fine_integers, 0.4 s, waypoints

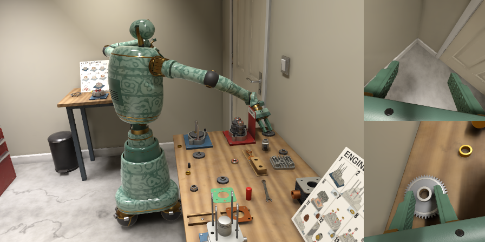R 414 -752 25, -12 -69 -71, -99 17 0, 31. L 482 413 306, 70 -3 -72, -4 -100 -1, 79. Base. Camera -828 -1664 691, 54 76 -37, 80 -60 -6
41443,-75220,2460,15864,-18889,6582,3084,48247,41305,30626,28986,-639,11809,7866,0,0,0

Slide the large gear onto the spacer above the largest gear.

41242,-75655,2543,15860,-18922,6620,3092,48253,41304,30633,28987,-639,11810,7866,0,0,-1
